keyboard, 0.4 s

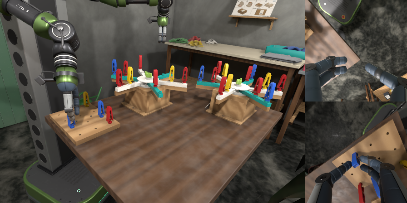R -242 302 530, 0 100 1, -26 -1 96, 18, tips 0 -18 145, 12 17 147, -12 17 147. L 57 148 1130, 0 100 0, -1 0 100, 37, tips 0 28 130, 12 -27 131, -12 -26 131. Base. Camera 354, 2 42 91, 100 -5 0

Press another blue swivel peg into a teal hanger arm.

R> x16 thumb 0 6 0 index 0 -7 -1 middle 0 -7 0
